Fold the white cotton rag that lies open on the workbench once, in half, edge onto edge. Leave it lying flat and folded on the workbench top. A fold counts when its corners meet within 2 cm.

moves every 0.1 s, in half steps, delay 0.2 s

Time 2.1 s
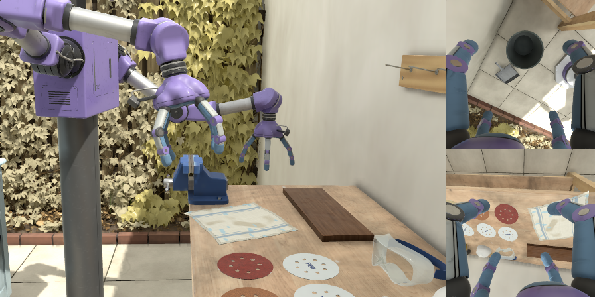C512 R485557500531594484564492576139t500416679i575500679m500575679r425500679 L554613710500600500487500401195t500610679i610500679m500390679r390500679

R571494475481496456500t500510500i488500500m500488500r512500500
R572486483483496455500t500510500i488500500m500488500r512500500
R571478489483494455500t500511500i488500500m500488500r512500500
R570470495483492455500t500512500i488500500m500488500r512500500
R566464502483492455500t500512500i494500500m500494500r506500500
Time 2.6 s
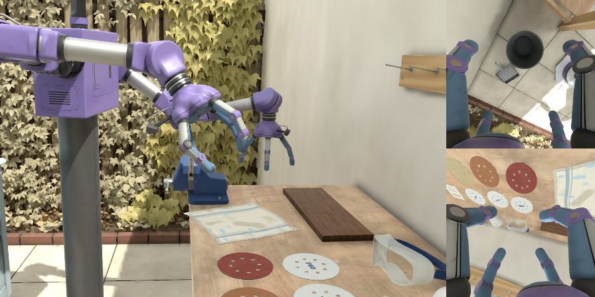C512 R504554494564572474556480580105t500432679i557500679m500557679r443500679 L554613710500600500487500401195t500610679i610500679m500390679r390500679

R561456510483490455500t500512500i495500500m500495500r505500500
R556450515483488457500t500512500i496500500m500496500r504500500
R551446522483486457500t500503500i494500499m500494499r506500499
R548444530483484457500t500511497i479500494m500479494r521500494
R540442539482482459500t500504499i495500499m500495499r505500499
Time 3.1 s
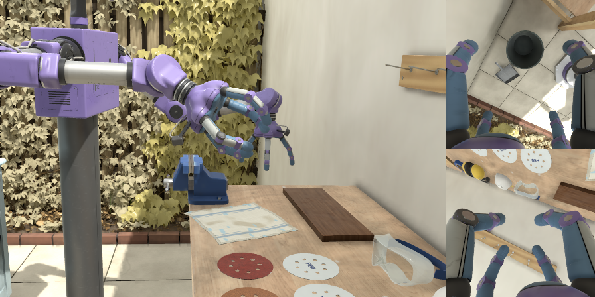C512 R519542496588540473539474588078t500449679i547500679m500547679r453500679 L554613710500600500487500401195t500610679i610500679m500390679r390500679

R536440544482482461500t500513496i486500495m500486495r514500495
R530440551480482462500t500498502i511500503m500511503r489500503
R526440557479480464500t500497502
R518442564479480466500
R514444567477480466500
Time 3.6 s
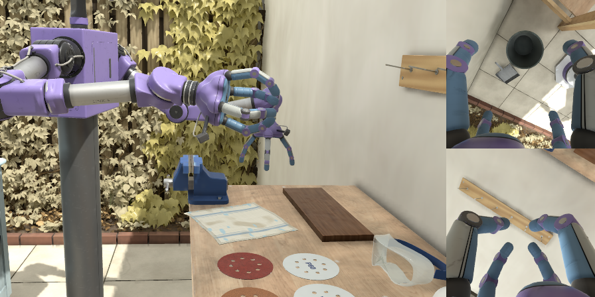C512 R528525509599505485516479597067t500455678i542500678m500542678r458500678 L554613710500600500487500401195t500610679i610500679m500390679r390500679

R511448573477480468500
R509454574476478472500
R504458578474478474500
R502466579473480476500
R499474581473480480500
